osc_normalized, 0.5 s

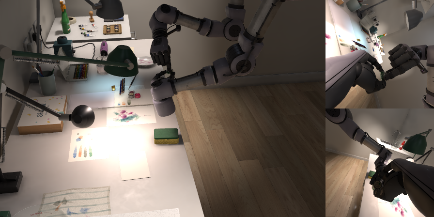R 366 -65 197, -22 29 -93, 32 92 22, 11, tips 14 29 124, 22 65 125, 5 44 65, -12 41 57, -27 39 52. L 366 -57 177, -64 -75 19, -70 66 27, 11, tips 14 -29 124, 22 -65 125, 5 -45 63, -12 -43 56, -28 -40 51. Base. Camera 552 1350 870, -9 -85 -52, -99 12 -1

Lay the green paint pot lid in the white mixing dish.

[-0.004, 0.003, 0.013, -0.029, -0.060, 0.237, 1.00, 0.000, 0.000, 0.000, 0.000, 0.000, 0.000, 0.000, 0.007, -0.009, 0.000, 0.000, 0.000, -0.002, 0.006, -0.008, -0.001, 0.001, -0.001, 0.041, 0.086, -0.289, 1.00, 0.000, 0.000, 0.000, 0.000, 0.000, 0.000, 0.000, 0.000, 0.000, 0.000, 0.000, 0.000, 0.000, 0.000, 0.000, 0.000, 0.000, 0.000]
